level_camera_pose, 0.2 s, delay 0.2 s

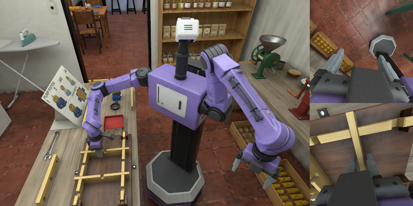R -302 837 626, 0 100 0, -11 0 99, 30. L 331 599 349, 0 100 0, -77 0 64, 94. Base. Camera 898, 0 62 78, 100 0 0
R424709406500600500489500599030 L583650337500600500423500564094 B500500500

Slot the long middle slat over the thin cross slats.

R423695410500600500489500599030
